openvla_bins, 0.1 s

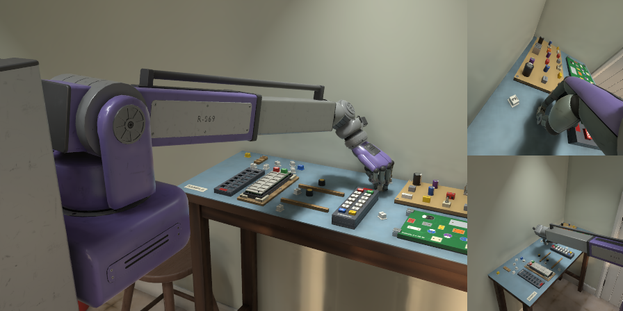R 411 84 1349, 16 88 44, 68 23 -69, 0, tips 15 36 121, 16 62 122, 6 34 83, -8 31 75, -17 31 66. Base. Camera 559, -3 -94 -34

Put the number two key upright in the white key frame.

128 127 127 128 128 128 0 128 128 128 128 127 128 129 128 127 128 128 128 128 128 127 128 128 128
